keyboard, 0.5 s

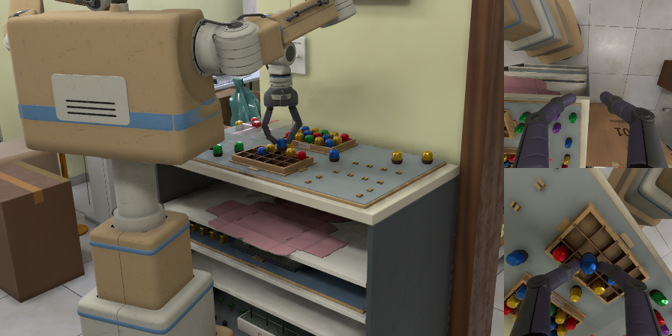R 62 462 1586, 0 100 0, -100 0 -2, 22, tips 0 -19 146, 0 20 147. L -409 365 1727, 0 100 0, -78 0 63, 35, tips 0 26 147, 0 -25 146. Base. Camera 550, -1 32 95, 100 4 0

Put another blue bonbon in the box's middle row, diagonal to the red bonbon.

R> f32 x15 L> x1
